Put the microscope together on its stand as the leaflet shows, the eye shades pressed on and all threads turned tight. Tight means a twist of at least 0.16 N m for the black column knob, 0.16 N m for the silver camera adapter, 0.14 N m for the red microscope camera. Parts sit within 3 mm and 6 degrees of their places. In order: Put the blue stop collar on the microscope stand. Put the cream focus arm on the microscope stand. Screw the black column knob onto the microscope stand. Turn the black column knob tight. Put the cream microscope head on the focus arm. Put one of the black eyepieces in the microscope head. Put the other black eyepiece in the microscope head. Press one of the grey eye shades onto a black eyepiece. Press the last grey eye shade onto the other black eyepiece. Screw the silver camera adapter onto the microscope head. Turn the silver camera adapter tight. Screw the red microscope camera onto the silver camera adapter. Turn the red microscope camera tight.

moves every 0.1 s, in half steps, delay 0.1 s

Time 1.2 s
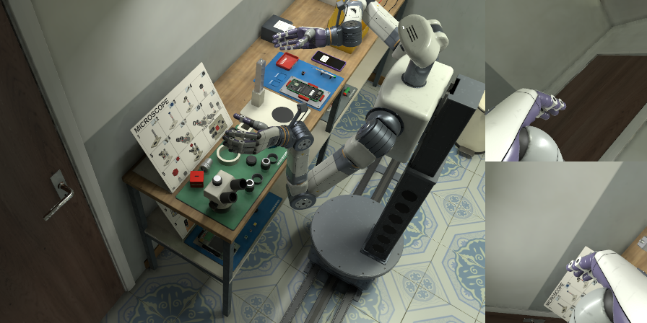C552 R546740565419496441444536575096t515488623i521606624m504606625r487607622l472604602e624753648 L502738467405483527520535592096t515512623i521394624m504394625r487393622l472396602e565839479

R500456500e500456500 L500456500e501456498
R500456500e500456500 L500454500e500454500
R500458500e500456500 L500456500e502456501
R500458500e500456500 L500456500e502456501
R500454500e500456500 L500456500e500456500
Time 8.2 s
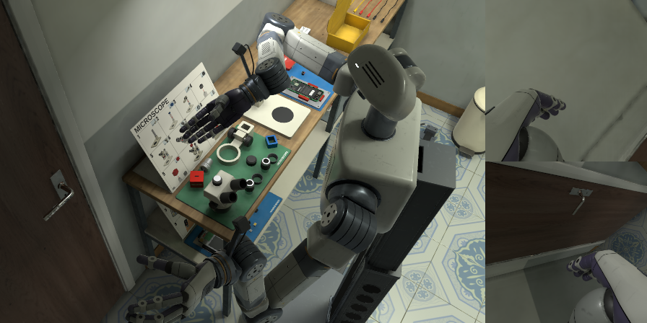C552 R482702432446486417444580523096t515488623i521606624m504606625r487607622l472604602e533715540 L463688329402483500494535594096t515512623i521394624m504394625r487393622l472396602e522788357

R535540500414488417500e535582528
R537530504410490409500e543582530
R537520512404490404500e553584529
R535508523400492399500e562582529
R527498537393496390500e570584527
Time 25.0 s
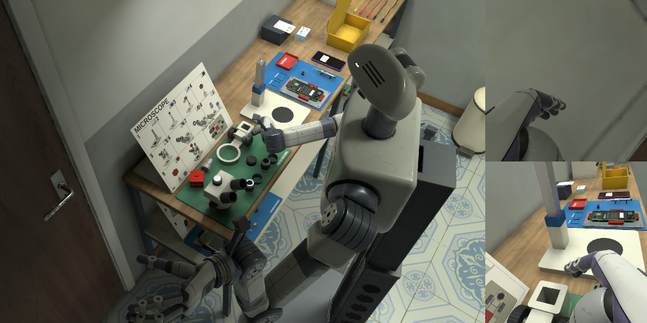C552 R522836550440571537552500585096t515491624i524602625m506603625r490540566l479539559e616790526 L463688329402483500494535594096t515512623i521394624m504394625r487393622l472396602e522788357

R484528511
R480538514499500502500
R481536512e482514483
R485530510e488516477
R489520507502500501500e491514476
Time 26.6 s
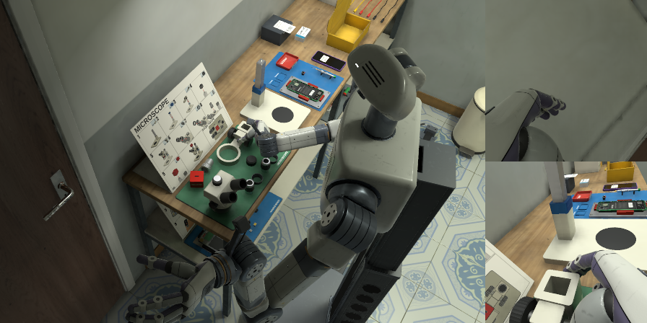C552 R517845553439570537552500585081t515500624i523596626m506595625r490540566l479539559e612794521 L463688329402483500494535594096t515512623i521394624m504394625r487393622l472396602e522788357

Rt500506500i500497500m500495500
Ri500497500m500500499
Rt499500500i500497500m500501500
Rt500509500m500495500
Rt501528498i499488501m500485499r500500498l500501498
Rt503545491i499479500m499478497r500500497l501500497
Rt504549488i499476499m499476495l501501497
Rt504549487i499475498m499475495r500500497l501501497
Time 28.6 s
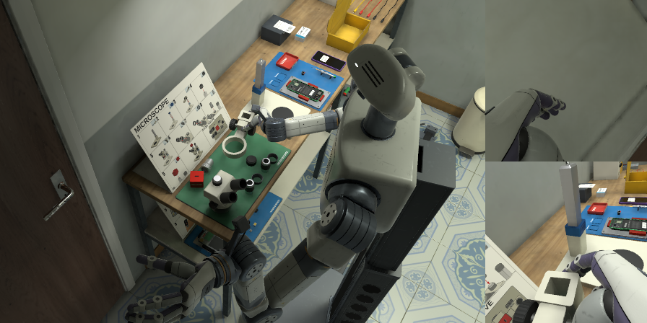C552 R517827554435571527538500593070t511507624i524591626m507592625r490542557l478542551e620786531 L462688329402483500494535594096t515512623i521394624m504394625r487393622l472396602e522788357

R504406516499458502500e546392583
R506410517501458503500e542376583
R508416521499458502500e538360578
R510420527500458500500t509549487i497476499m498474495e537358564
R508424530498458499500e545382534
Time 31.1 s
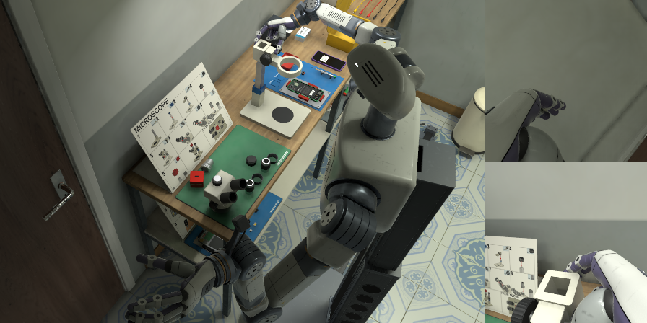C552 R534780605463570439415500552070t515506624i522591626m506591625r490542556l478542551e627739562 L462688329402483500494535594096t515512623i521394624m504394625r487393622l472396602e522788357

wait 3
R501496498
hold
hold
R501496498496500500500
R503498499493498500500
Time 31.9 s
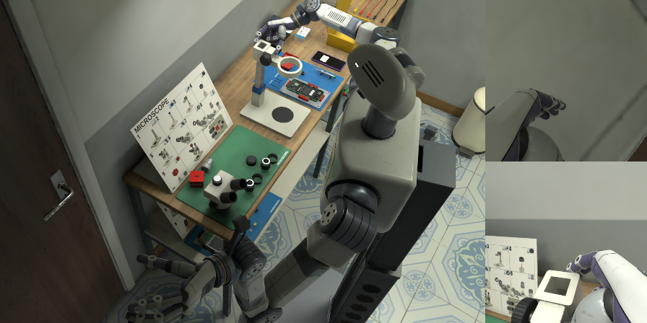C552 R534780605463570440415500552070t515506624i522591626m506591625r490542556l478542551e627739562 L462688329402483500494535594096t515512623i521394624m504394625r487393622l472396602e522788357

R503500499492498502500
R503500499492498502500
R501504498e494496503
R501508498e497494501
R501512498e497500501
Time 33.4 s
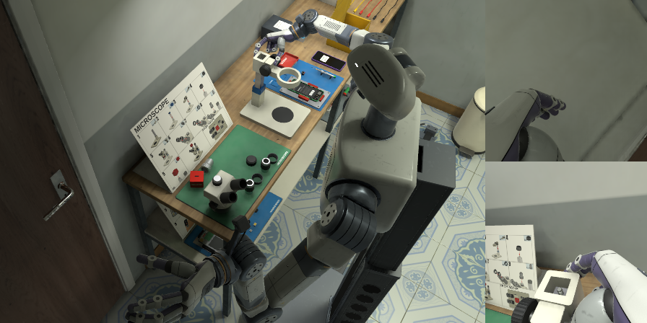C552 R534795605463566435414501551070t515507624i522591626m506591625r490542556l478542551e622745561 L462688329402483500494535594096t515512623i521394624m504394625r487393622l472396602e522788357

R501576498
R501566498
R501556498e472528493
R503538499e477518496
R503526499e483512497
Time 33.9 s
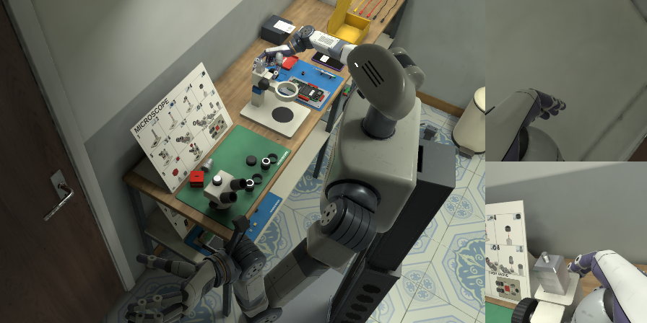C552 R534813604462566435414501551070t514507624i523591626m506591625r490542556l478542551e614756559 L462688329402483500494535594096t515512623i521394624m504394625r487393622l472396602e521788357

R501512498e492506498
Re497500501
hold
hold
hold
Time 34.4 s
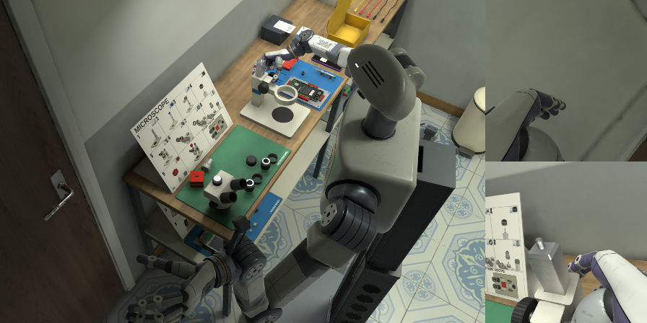C552 R534816604462566435414501551070t515507625i523591626m506591625r490542556l478542551e612758558 L462688329402483500494535594096t515512623i521394624m504394625r487393622l472396602e521788357

R501500498t503526497i500487500m499487499
Rt499500500i499500500m500499500
Rt500498500i500502500m500502500
R503498502t500496499i500504500m500504500
R512480519t501487499i500510500m500510500r500499502l500499501
R526460534t501485499i500510499m500514500r500497503l501498505
R549448527t500491500i501507499m500508500r500498506l500499503
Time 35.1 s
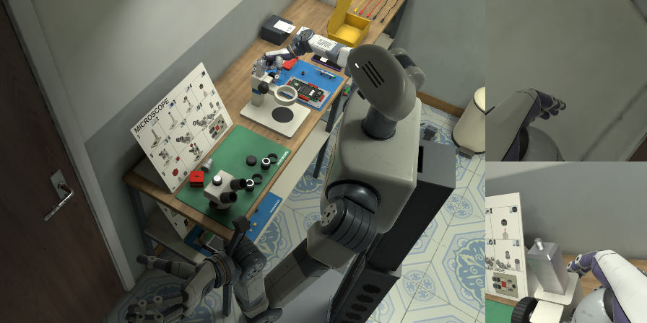C552 R535815605463566435414502551081t515501624i523598626m506597625r490542556l478542551e611758559 L462688329402483500494535594096t515512623i521394624m504394625r487393622l472396602e521788357

R566450502t500500501i501499500m500499500r500499504l501498506e570468495
R573464471500500500500t500504501i501499500m500493500r500500503e598484479
R565476453i500496500r500500502e597504462
R559488440t500502500i500497500r500500502l500500502e593518448
R550496423503498499500r500500502
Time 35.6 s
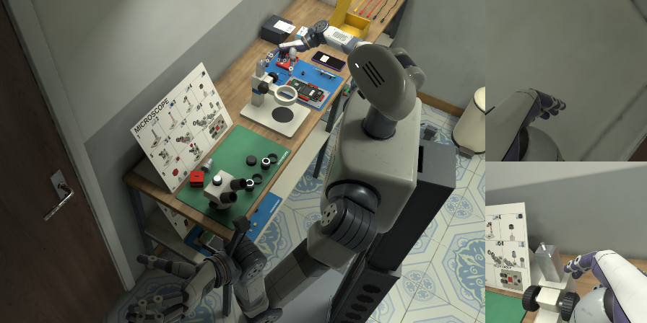C552 R549806604463567436414502551091t515494625i524601626m506600625r490540563l479539558e627753556 L463688329402483500494535594096t515512623i521394624m504394625r487393622l472396602e522788357

R542506406506496497500r500500502
R520514391514490496500r500500502
R496522386522486494500
R470528389527482493500e541496466
R456534393530480492500e526488483
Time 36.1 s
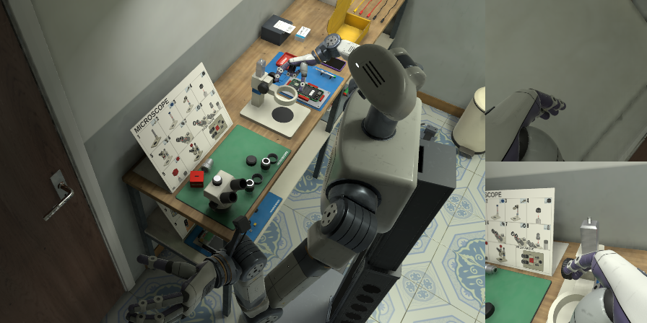C552 R557807582467573440412499547089t515495625i524599625m506599625r490540566l478539559e647756542 L463688329402483500494535594096t515512623i521394624m504394625r487393622l472396602e522788357

R450536400531480491500e511488497
R446538403533480492500e499500502
R444534411533480492500e486498515
R440536413534480490500e472490532
R437536414534480490500e458488543
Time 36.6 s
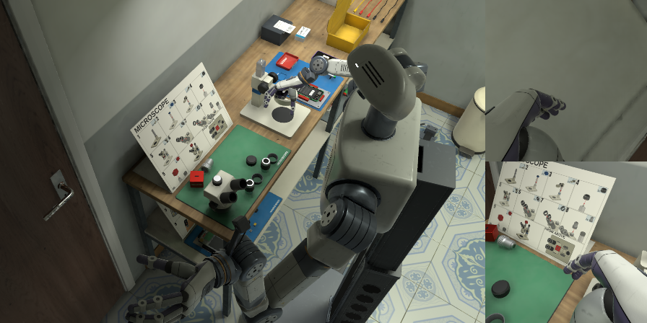C552 R546817558482589458405496531089t515495625i524599625m506599625r490540566l478539559e650754541 L463688329402483500494535594096t515512623i521394624m504394625r487393622l472396602e521788357

R438540412535478493500e451512532
R439544410535478493500e446550510
R440548413533480492500e445586484
R439552415533484492500
R444556422529484494500
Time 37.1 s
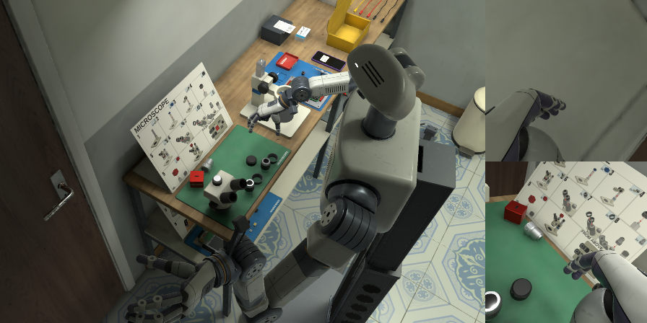C552 R532828538495598483401497513089t515495625i524599625m506599625r490540566l478539559e638761546 L462688329402483500494535594096t515512623i521394624m504394625r487393622l472396602e522788357

R454560436524486495500
R468562456516490496500
R485542477
R495518492503498499500
hold
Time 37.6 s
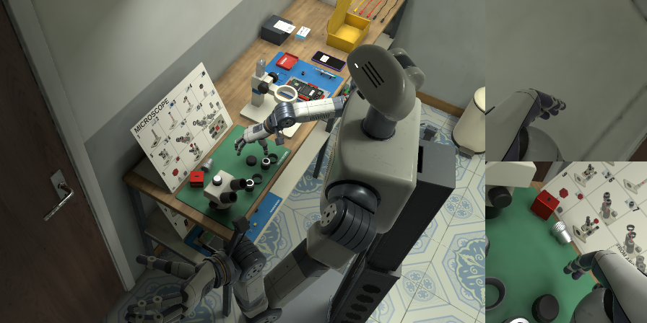C552 R522841524500600500400500503089t515495625i524599625m506599625r490540566l478539559e627780536 L462688329402483500494535594096t515512623i521394624m504394625r487393622l472396602e521788357

hold
hold
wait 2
R501500503
hold
hold
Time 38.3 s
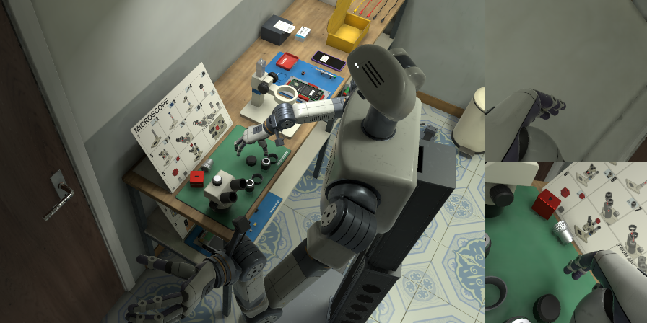C552 R522841524500600500400500503089t515495625i524599625m506599625r490540566l478539559e627780536 L462688329402483500494535594096t515512623i521394624m504394625r487393622l472396602e521788357

hold
R500518500t500507500i500493500m500493500
R500536500t500512500i500488500m500488500
R500548500i500489500m500488500
R500546500t499500500i500501500m500499500
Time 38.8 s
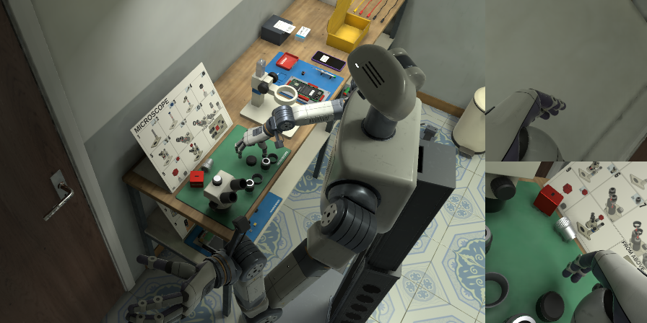C552 R522846525500600500400500502072t515503625i524590626m506591625r490540566l478539559e627780535 L463688329402483500494535594096t515512623i521394624m504394625r487393622l472396602e521788357

R500538500503502499500t500512500i500494500m500494500r500500499l500500499
R500526500t500504500i500496500m500497500r500500501l500500501
R500514500t500502500i500497500
Rt500505500i500496500m500495500r500501500l501500500
Rt500499500i500499500m501500500r500501500l501500500
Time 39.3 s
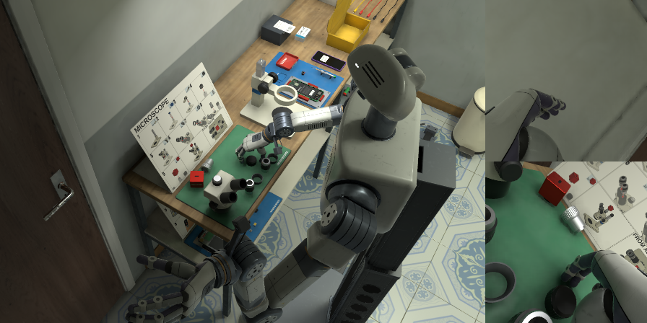C552 R522853525501600501400500503061t515509625i524585626m506585625r490540566l478539560e625783532 L463688329402483500494535594096t515512623i521394624m504394625r487393622l472396602e521788357

Ri500499500
Rm500502500
R500500500t500503500i500495500m500495500
Ri500496500m500495500
Ri500496500m500495500
Rt500503500i500495500m500495500
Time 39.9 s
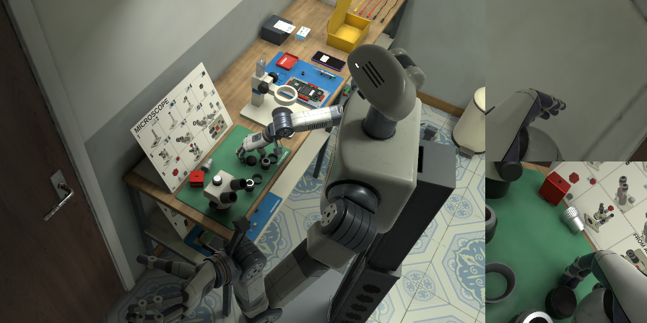C552 R522853525500600501400500503053t515512625i524580626m506581625r490541566l479539560e625783532 L463688329402483500494535594096t515512623i521394624m504394625r487393622l472396602e521788357

Rt500504500i500495500m500495500
Ri500494500m500495500
Rt500504500i500494500m500495500
Rt500505500i500494500m500495500
Rt500505500i500494500m500495500
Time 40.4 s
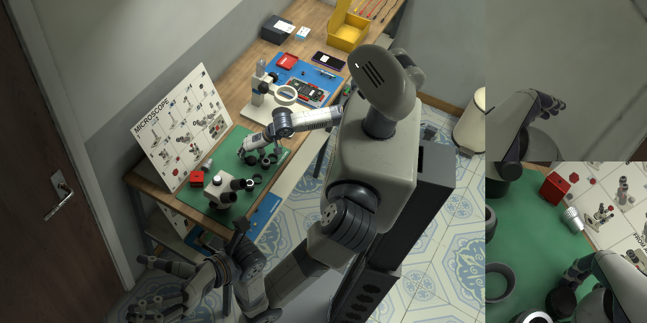C552 R522853525500600501400500503041t515517625i524573626m506574625r490541566l479539560e625783532 L463688329402483500494535594096t515512623i521394624m504394625r487393622l472396602e521788357

Rt500505500i500493500m500495500
Rt500501500i500499500m500498500
Rt501512497i499494498m500496498r500500499l500500499
Rt502524494i499489497m499491497r500500497l500500497
Rt503531490i498485495m499487495
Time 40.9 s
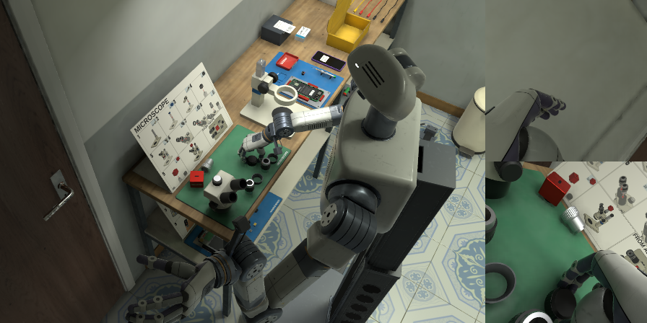C552 R522853525500600501400500503035t515519625i524569626m506569626r490541566l479539560e625783532 L463688329402483500494535594096t515512623i521394624m504394625r487393622l472396602e521788357

Ri498485495r500500497
Rt503529491i498483495m500485495r500500497l501501498
Rl501501498
Rr500500497l501501498
Rr500500497l500500498
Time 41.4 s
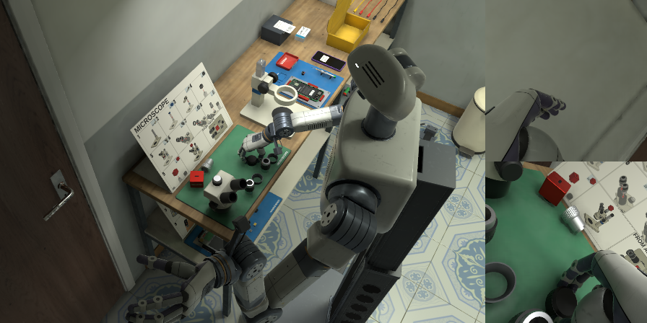C552 R522853525500600501400500503032t515522624i525568625m506569625r490541561l479540556e625783532 L463688329402483500494535594096t515512623i521394624m504394625r487393622l472396602e521788357

R500496500
R501476503500498500500r500501497l500500498
R500452507500496500500
R503432527500488500500
R505422547500482500500r499501499l500501499
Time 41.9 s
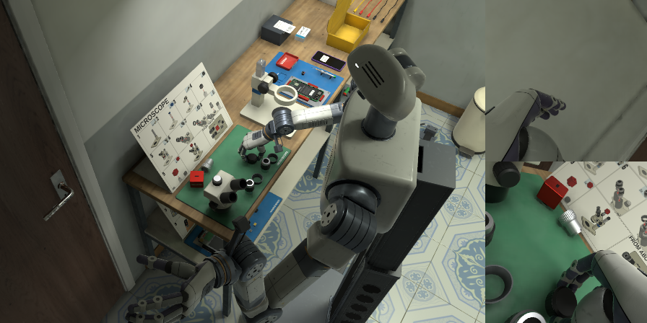C552 R522848525500600501400500502032t515522624i525568625m507569625r491541558l479540553e626782534 L462688329402483500494535594096t515512623i521394624m504394625r487393622l472396602e521788357

R506416569500474500500
R507418579498470499500
R509418587498466499500m499486494r500501499l500501499
R510420589500464500500e481354579
R509422591500464500500e484374555
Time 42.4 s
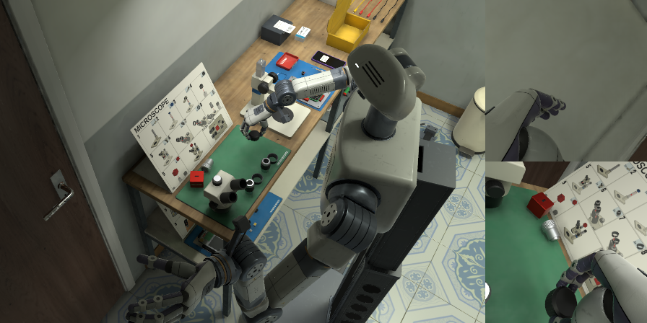C552 R524829541500600501402501481032t515522624i525568625m507569625r490542557l478541552e624756556 L463688329402482500494535594096t515512623i521394624m504394625r487393622l472396602e521788357

R509424591500462500500e488410532
R507426590499460502500
R510426589499460502500
R510426589497460501500
R510424589500460500500
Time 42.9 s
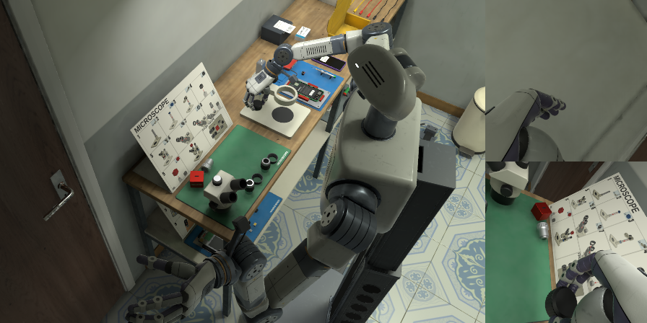C552 R526811563499600501413500451031t515522624i525568625m506569625r490543556l478542551e621736564 L463688329402483500494535594096t515512623i521394624m504394625r487393622l472396602e522788357

R509426591500460500500
R510430592501462498500
R510434592501466498500
R510438592501468498500
R509446587501472498500
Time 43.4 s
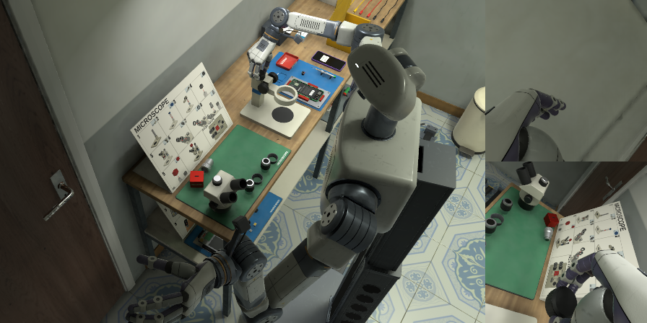C552 R528794583498600501431499428031t515522624i525568625m506569625r490543556l478542551e612739566 L463688329402483500494535594096t515512623i521394624m504394625r487393622l472396602e522788357

R507460579501478498500
R505488559501484498500
R502512540502490497500
R500518519502494497500
hold
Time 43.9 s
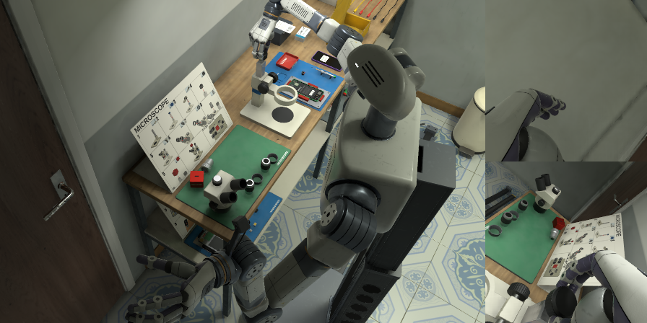C552 R530786603497600500446499416031t515522624i525568625m506569625r490543556l478542551e594742566 L462688329402483500494535594096t515512623i521394624m504394625r487393622l472396602e522788357

hold
Rt504530491i497484495
R500500500
R500502500501500498500
R499504502500500496500
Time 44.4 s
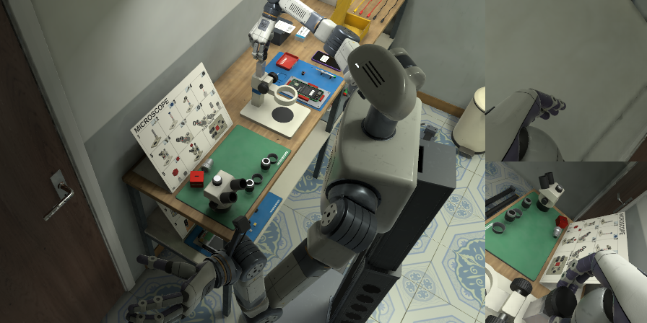C552 R530787604498600501447500415032t516522625i524568625m506568625r490543556l478542551e593742566 L463688329402483500494535594096t515512623i521394624m504394625r487393622l472396602e522788357

R497506501
R498510499
R500516500
R502518501
R500514500
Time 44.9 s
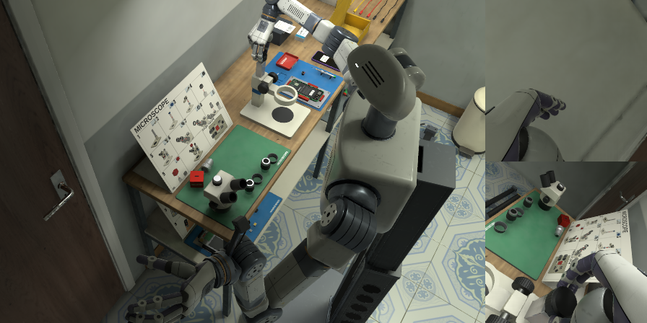C552 R529789604500600501447501415032t516522625i524568625m506568625r490543556l478542551e591743566 L462688329402483500494535594096t515512623i521394624m504394625r487393622l472396602e522788357

hold
hold
hold
R502500501500510500500t502527492i498485496m500488496
R502500501498522499500t502525493i498486496m500489496
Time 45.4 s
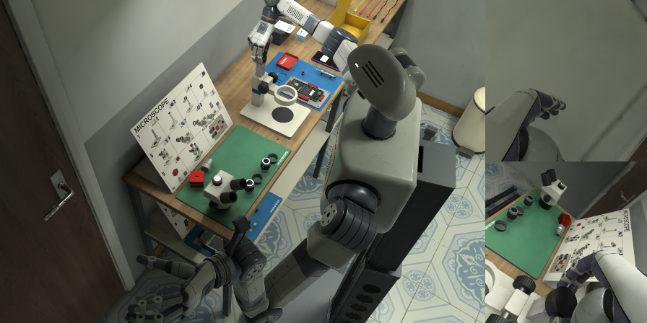C552 R529791604500600501447501415032t516522625i524568625m506568625r490543556l478542551e591744566 L462688329402483500494535594096t515512623i521394624m504394625r487393622l472396602e522788357

R502500501498538499500t502523494i498487497m500490497
R501500503500552500500t502522495i498488497
R502500501500560500500t503521495m500490497e584472503
R502500501500560500500t503520495
R502502501500560500500i498488497m499491497
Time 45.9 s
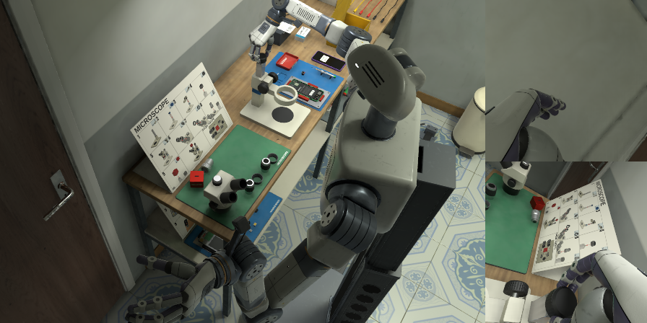C552 R529791604501600500420501440032t515522625i524568626m507569625r490543556l478542551e603742566 L462688328402483500494535594096t515512623i521394624m504394625r487393622l472396602e522788357

R502500501502558501500
R502500501502546501500t503519496e546428504
R502500501500534500500i498488497
R500502500499528502500e518462501
R498502499500526500500
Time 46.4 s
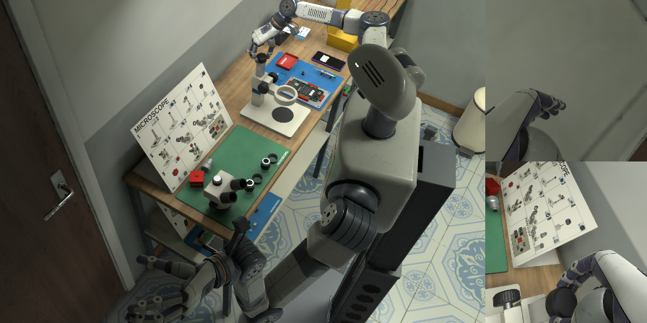C552 R529791604501600500403501475032t515522625i524568626m506569625r490543556l478542551e616728567 L462688329402483500494535594096t515512623i521394624m504394625r487393622l472396602e522788357

R500502500500524500500
R500500500500524500500
R500500500500526500500
R500502500500526500500
R502500501500526500500
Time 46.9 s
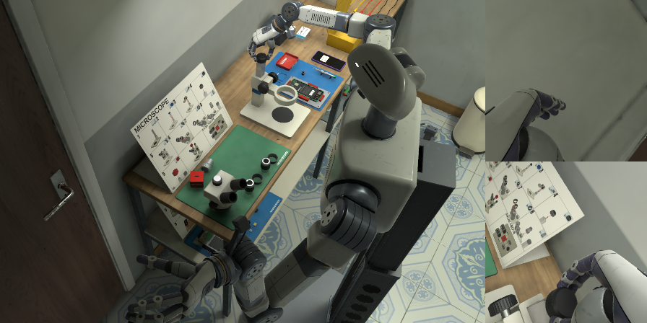C552 R529791604500600500400500496032t515521625i524568626m506569625r490543556l478542551e621730565 L462688329402483500494535594096t515512623i521394624m504394625r487393622l472396602e522788357

R502502501500538500500
R500502500501560498500
R501502498500578500500e527524486
R503502499502588501500e515540486
R503502499502592501500e500564484
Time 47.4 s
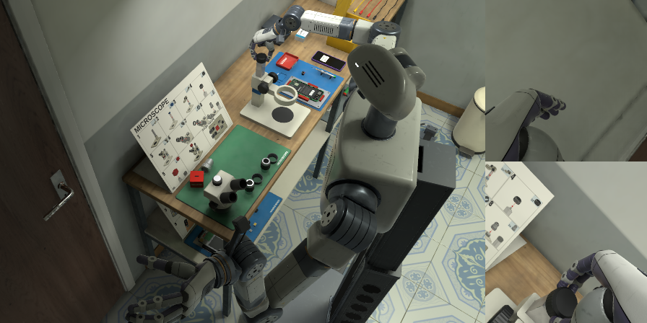C552 R529791604500600500408500540032t515521625i524568626m506569625r490543556l478542551e626734563 L463688329402483500494535594096t515512623i521394624m504394625r487393622l472396602e522788357

R502502501501598498500e478574487
R500502500500608500500e456552500
R501502498500614500500
R503502499501612498500e425520513
R502502501499610497500
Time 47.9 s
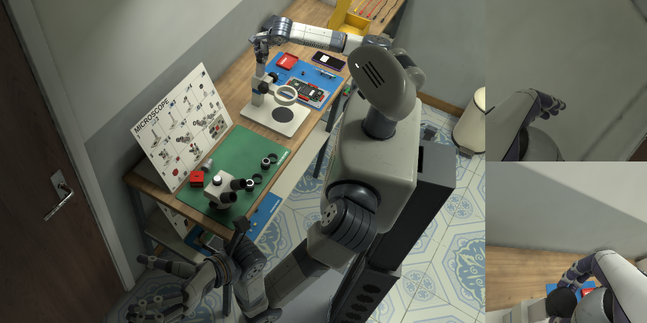C552 R529791604499600500471500596032t515522625i524568626m506569625r490543556l478542551e620747562 L463688329402483500494535594096t515512623i521394624m504394625r487393622l472396602e521788357

R502502501499614497500e391554496
R501502498501608498500
R499502497501588498500
R499502497499566497500e429512495
R497502498498552499500e455462517
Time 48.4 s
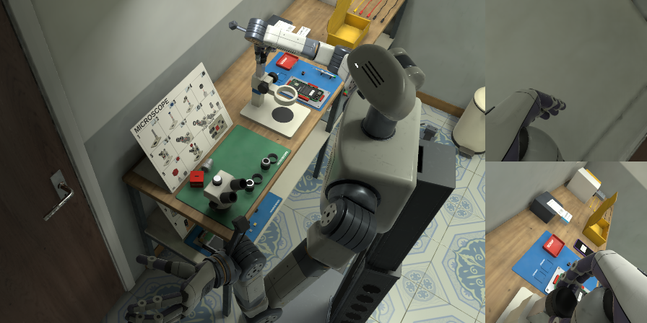C552 R529791604499600501551500586032t515521625i524568626m506569625r490543556l478542551e598757560 L462688329402483500494535594096t515512623i521394624m504394625r487393622l472396602e522788357

R499502497498550499500e469424533
R499502497498552499500e471408534
R499502497498556499500e465418524
R500502500498558499500e459428515
R501502498497560501500e455442508
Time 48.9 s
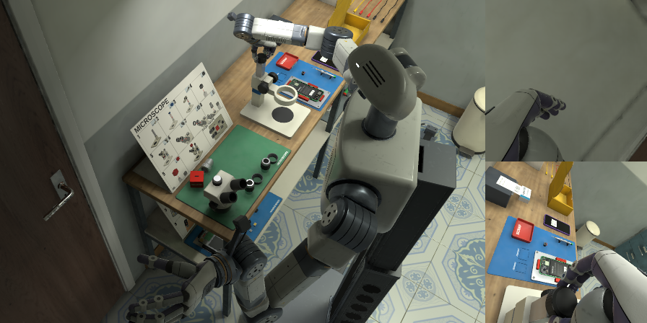C552 R529791604500600501583499555032t515522625i524569626m506569625r490543556l478542551e588742566 L463688329402483500494535594096t515512623i521394624m504394625r487393622l472396602e522788357

R501502498497570501500e447444503
R501502498499586502500e436450499
R500502500500602500500t500519496e424456490
R500502500500612500500e424468483
R500500500500596500500e438480482
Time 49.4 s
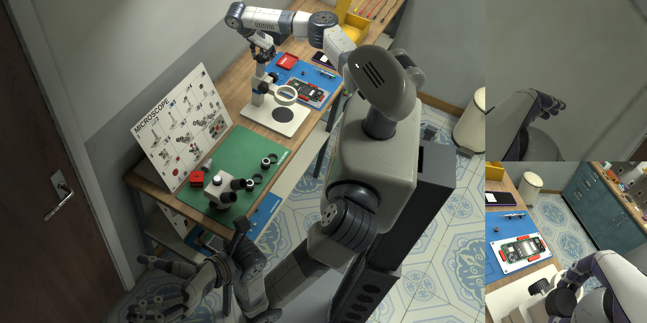C552 R530791604500600501600500499032t516521625i524568626m506569625r490543556l478542551e575729566 L463688329402482500494535594096t515512623i521394624m504394625r487393622l472396602e521788357

R498500499499556502500
hold
hold
hold
R498502499500498500500t502515497i498491498m500493498
R498502499500496500500t501506499i499497499m500497499
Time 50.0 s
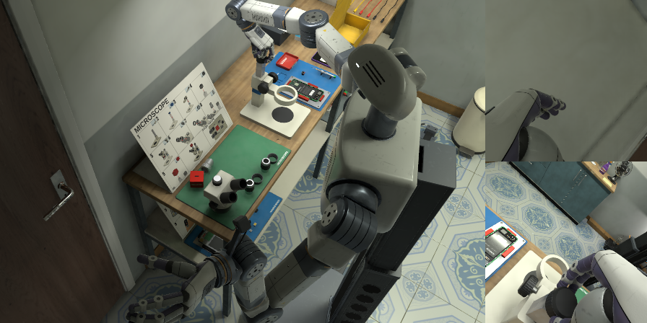C552 R530791604500600500590500456032t515521625i524568626m506569625r490543556l478542551e567727564 L463688329402483500494535594096t515512623i521394624m504394625r487393622l472396602e522788357

R498502499500492500500t500499500i500501500m500501500
R498502499500484500500t500497500i500503500m500503500
R497502501500450500500t499495500i500504500m500505500
R499502502500414500500t499493500i500509500m500508500r500498503l500500502
R500500500500390500500t500497499i500509499m500506500r500498506l501498505e564476522
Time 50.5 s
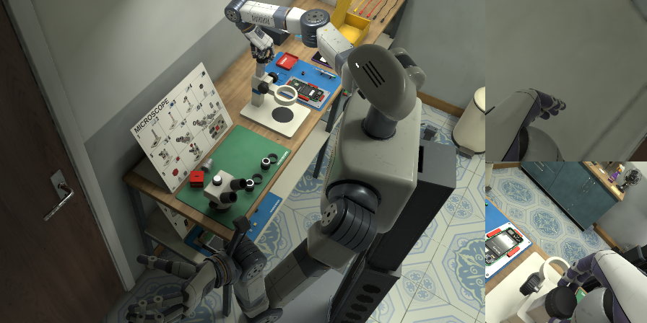C552 R529791604500600500595500470039t515518625i524572626m506572625r490543556l478542551e569726564 L463688329402483500494535594096t515512623i521394624m504394625r487393622l472396602e522788357

R503498499500384500500i500506499m500503500r500499504l500498503
R503498499500384500500t500502500i500500499r500500503l501498505
R502500501500386500500t500501500i500498500r500500502l500500503
R500500500500384500500
R498500499500384500500r500500502l500500502
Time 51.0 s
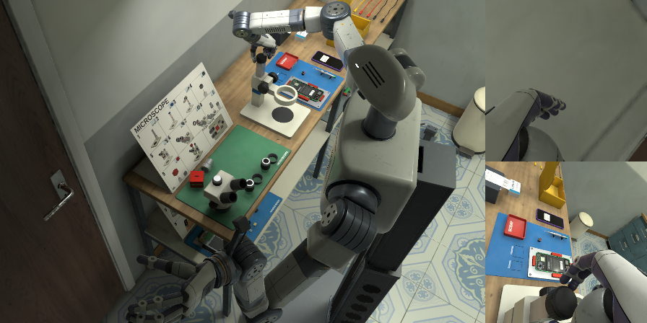C552 R529791604500600500580500560047t515516624i524578625m506578625r490541562l479540557e587722569 L463688329402483500494535594096t515512623i521394624m504394625r487393622l472396602e521788357

R501500498500384500500i500499500r500500502l501499502
R501500498500384500500r500500502
R501500498500384500500r500500502
R500500500499384502500
R502500501499390502500
